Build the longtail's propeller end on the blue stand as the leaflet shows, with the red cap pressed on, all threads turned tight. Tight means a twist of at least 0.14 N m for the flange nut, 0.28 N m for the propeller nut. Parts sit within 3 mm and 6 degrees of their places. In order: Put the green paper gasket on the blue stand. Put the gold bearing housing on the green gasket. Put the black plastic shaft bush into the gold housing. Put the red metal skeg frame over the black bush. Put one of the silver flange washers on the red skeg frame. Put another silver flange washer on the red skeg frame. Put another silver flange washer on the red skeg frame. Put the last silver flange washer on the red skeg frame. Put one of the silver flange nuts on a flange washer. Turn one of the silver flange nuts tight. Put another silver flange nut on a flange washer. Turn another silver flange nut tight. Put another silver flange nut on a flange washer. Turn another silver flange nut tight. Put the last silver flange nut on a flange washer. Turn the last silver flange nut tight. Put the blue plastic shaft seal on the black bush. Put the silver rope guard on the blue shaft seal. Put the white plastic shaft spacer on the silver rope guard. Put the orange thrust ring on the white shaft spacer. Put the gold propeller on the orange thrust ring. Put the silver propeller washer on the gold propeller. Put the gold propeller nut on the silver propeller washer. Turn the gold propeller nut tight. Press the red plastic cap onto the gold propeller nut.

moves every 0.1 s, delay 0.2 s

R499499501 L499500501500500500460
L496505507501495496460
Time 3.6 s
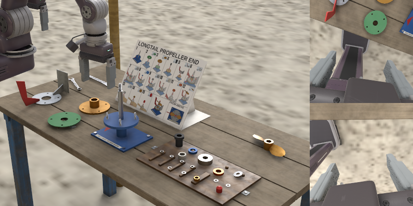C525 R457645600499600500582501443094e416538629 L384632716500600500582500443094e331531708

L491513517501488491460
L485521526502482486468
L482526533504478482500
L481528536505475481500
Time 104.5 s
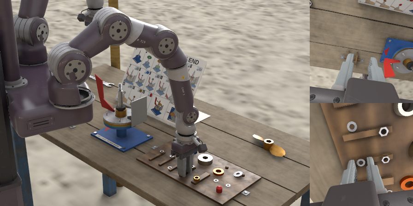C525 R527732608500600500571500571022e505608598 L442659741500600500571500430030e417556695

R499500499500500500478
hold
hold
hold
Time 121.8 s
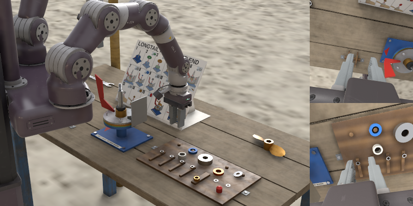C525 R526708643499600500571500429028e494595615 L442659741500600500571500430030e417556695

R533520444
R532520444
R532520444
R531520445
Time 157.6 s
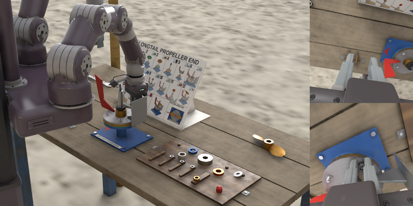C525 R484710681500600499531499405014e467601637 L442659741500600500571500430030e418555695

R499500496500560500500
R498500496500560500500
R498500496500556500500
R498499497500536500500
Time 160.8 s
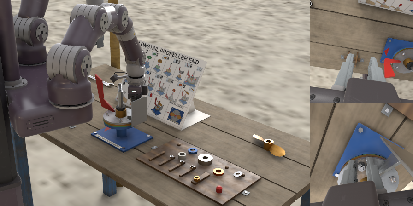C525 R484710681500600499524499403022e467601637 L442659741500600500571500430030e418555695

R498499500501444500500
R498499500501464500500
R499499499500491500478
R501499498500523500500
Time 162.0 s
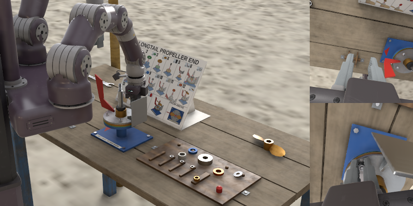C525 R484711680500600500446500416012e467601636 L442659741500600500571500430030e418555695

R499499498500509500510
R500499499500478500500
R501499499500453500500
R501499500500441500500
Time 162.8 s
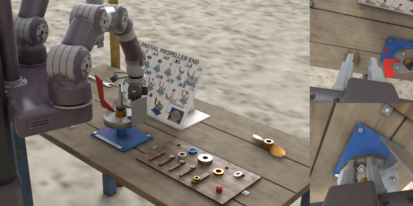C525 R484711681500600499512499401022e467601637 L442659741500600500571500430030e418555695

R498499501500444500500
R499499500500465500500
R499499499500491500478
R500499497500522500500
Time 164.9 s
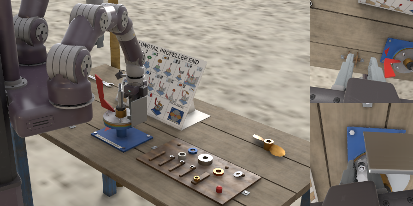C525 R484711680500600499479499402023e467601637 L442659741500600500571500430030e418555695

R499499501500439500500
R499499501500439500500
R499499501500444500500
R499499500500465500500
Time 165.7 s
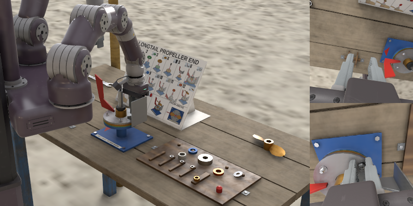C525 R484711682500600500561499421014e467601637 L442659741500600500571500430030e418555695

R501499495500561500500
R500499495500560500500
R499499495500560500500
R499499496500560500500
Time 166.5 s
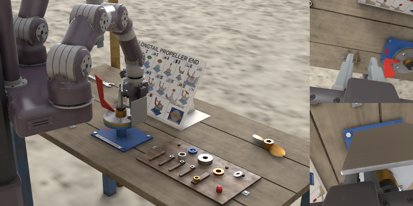C525 R483711680500600499423500436014e467600637 L442659741500600500571500430030e418555695

R501499500500453500500
R501499501500442500500
R501499501500440500500
R500499501500439500500
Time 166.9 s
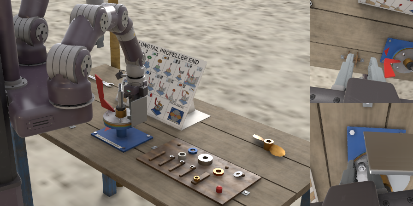C525 R484711680500600499468499405023e467601637 L442659741500600500571500430030e418555695

R499499501500439500500
R498499501501440500500
R499499501501444500500
R499499500500464500500
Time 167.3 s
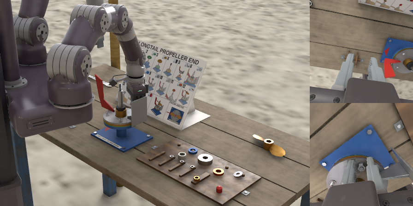C525 R484711681500600499562500422023e467601637 L442659741500600500571500430030e418555695

R499499499500490500477
R500499498500523500500
R501499497500548500500
R501499496500558500500e500502497 Le500501502
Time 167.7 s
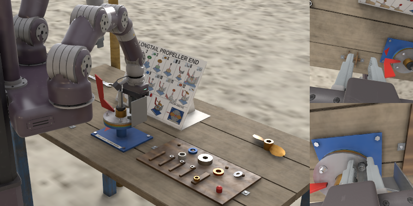C525 R484711681500600499560499420023e467601638 L442659741500600500571500430030e418555695

R501499496500560500500
R500499495500560500500
R499499495500560500500
R499499496500560500500
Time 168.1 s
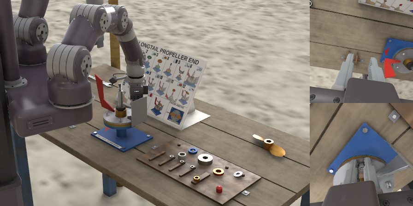C525 R484711680500600500477500403014e467601637 L442659741500600500571500430030e418555695

R498499496500557500500
R499499497500536500500
R499499498500509500510
R500499499500477500508
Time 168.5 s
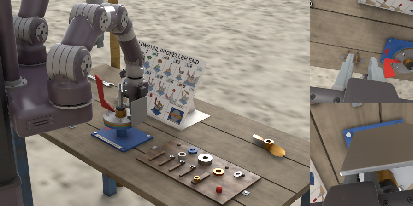C525 R483711680500600500423500436014e467601636 L442659741500600500571500430030e418555695

R501499500500453500500
R501499501500442500500
R501499501500440500500
R500499501500439500500
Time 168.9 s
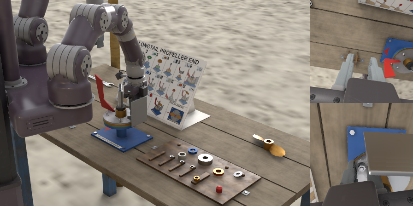C525 R484711680500600499468499405022e467601637 L442659741500600500571500430030e418555695

R499499501500439500500
R498499501500440499500
R499499501500444499500
R499499500500464500500
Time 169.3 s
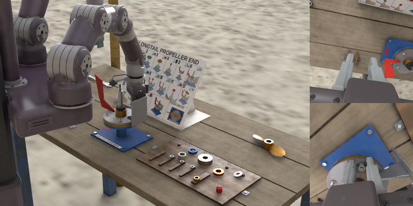C525 R484711681500600499554499416022e467602637 L442659741500600500571500430030e418555695

R499499499500490500478
R500499498500523500500
R501499497500547500500
R501499496500558500500
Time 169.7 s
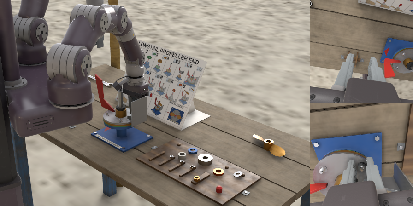C525 R483711682500600499568499427013e467602637 L442659741500600500571500430030e418555695

R501499496501561500500
R500499495501561500500
R500499495500561500500
R499499496500560500500
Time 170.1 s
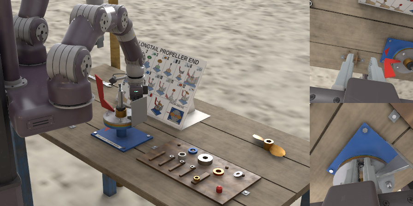C525 R484711680500600500477500403012e467601637 L442659741500600500571500430030e418555695

R499499496500556500500
R499499497500536500500
R500499497500510500510
R501499498500478500500
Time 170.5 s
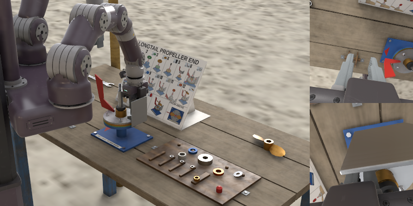C525 R483711680500600499423500436017e467601637 L442659741500600500571500430030e418555695

R501499500500453500500
R500499501500441500500
R500499502500439500500
R500499502500439500500
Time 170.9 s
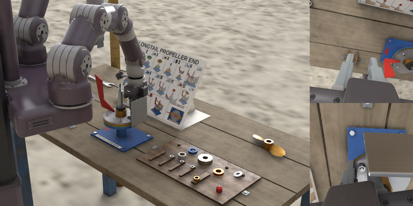C525 R484711680500600499479499402022e467601637 L442659741500600500571500430030e418555695

R499499501500440500500
R499499501500440500500
R499499501500444500500
R499499500500464500500
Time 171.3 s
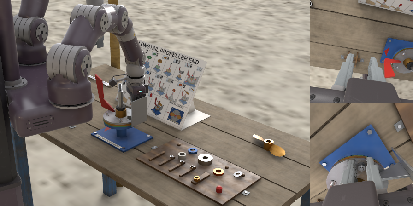C525 R484711681500600499554499416022e467602637 L442659741500600500571500430030e418555695

R499499499500490500478
R500499498500522500500
R501499497500547500500
R501499496500559500500
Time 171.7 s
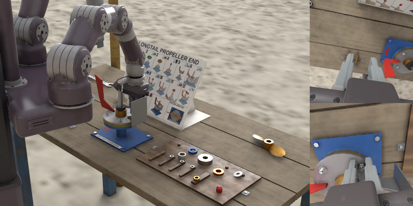C525 R484711682500600499561499421014e467602638 L442659741500600500571500430030e418555695

R500499495500561500500
R500499495500561500500
R499499495500560500500
R498499496500560500500
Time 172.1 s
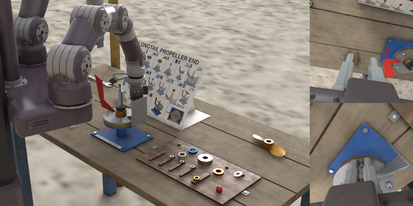C525 R484711681500600499487499401014e467601637 L442659741500600500571500430030e418555695

R498499496500556500500e498502497 Le500501502
R498499497500536500500
R499499498500514500500
hold
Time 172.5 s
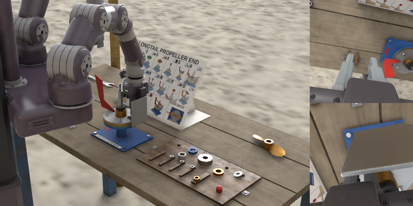C525 R483711680500600500424500436014e467601636 L442659741500600500571500430030e418555695

hold
R500499499500475500510
R501499500500450500509
R501499500500440500500
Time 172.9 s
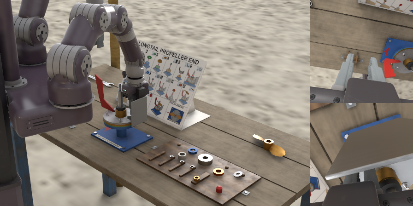C525 R484711680500600499439500421023e467601636 L442659741500600500571500430030e418555695

R501499501500440500500
R500499502500440500500
R499499502500439500500
R499499501501439500500
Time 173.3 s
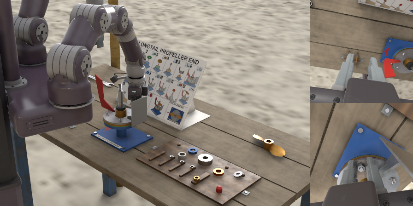C525 R484711681500600499512499401023e467602637 L442659741500600500571500430030e418555695

R499499501501444500500
R499499500500465499500
R499499499500491499478
R500499497500522500500
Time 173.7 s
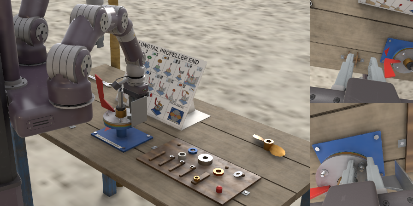C525 R484711682500600499576499435023e467602637 L442659741500600500571500430030e418555695

R501499496500547500500
R501499496500559500500
R501499496500561500500
R500499495500561500500
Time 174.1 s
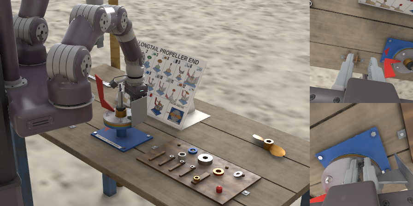C525 R484711681500600499521499402012e467602637 L442659741500600500571500430030e418555695

R500499495500561500500
R499499496500560500500
R498499496500556500500
R499499497500536500500
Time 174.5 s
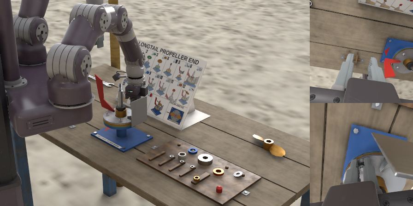C525 R484711680500600499446499416012e467601637 L442659741500600500571500430030e418555695

R499499497500510500510
R500499498500478500500
R501498500500452500500
R502499501500441500500
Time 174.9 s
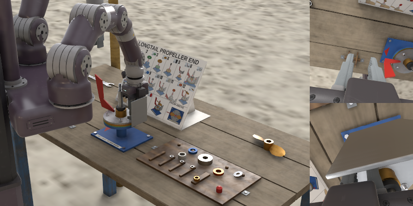C525 R483711680500600499439499421022e467601637 L442659741500600500571500430030e418555695

R501499502500440500500
R500499502500440500500
R499499501500439500500
R499499500500439500500
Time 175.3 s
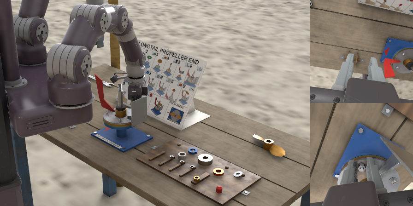C525 R484711681500600499512499401022e467602637 L442659741500600500571500430030e418555695

R498499501500444500500
R499499500500465500500
R500499499500491500478
R500499498500522500500
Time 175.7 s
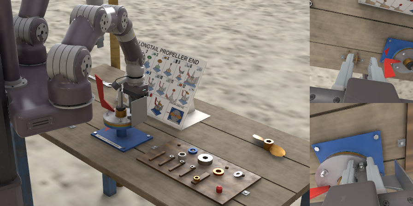C525 R484711681500600499577499436022e467602637 L442659741500600500571500430030e418555695

R500499497500547500500
R501499496500559500500
R501499495500561500500
R500499495500560500500
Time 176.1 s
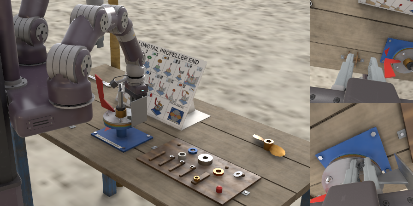C525 R484711681500600499531499405013e467602637 L442659741500600500571500430030e418555695

R499499495500560500500
R498499496500561500500
R498499496500557500500
R498499497500535500500
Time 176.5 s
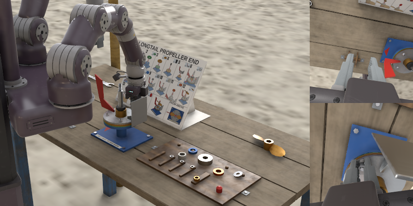C525 R484711680500600500437500422013e467601637 L442659741500600500571500430030e418555695

R499499498500513500500
hold
hold
R500499499500475500510
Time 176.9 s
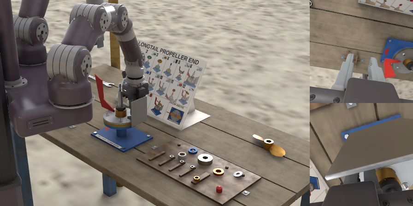C525 R483711680500600500422500437013e467601637 L442659741500600500571500430030e418555695

R501499500500451500509
R501499500500441500500
R500499500500440500500
R500499501500440500500
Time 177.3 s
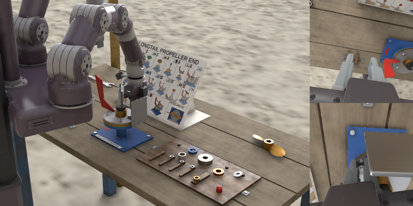C525 R484711680500600500468500405012e467601637 L442659741500600500571500430030e418555695

R499499500500444500500
R500498500500465500500
R500499499500490499478
R500499499500520500500
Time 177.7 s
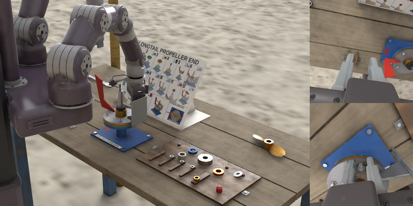C525 R484711681500600499540499408022e467602637 L442659741500600500571500430030e418555695

R500500496500542500500
R500500496500553500500
R499500496500555500500
R499500496500555500500
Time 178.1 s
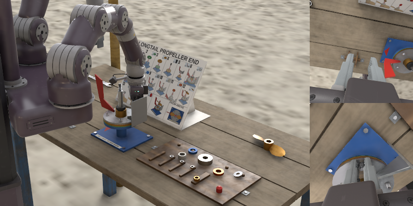C525 R484711681500600499493499400014e467601637 L442659741500600500571500430030e418555695

R498500496500550500500
R498500497500532500500
hold
hold
